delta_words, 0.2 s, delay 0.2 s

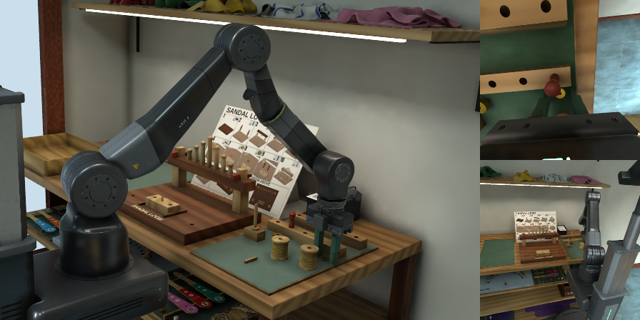R 244 606 1360, -1 100 0, 68 0 -74, 38. Base. Camera 626, 1 26 96, 100 -5 0

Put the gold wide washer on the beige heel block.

R down 1 tipaway 0 close 38 B500500500
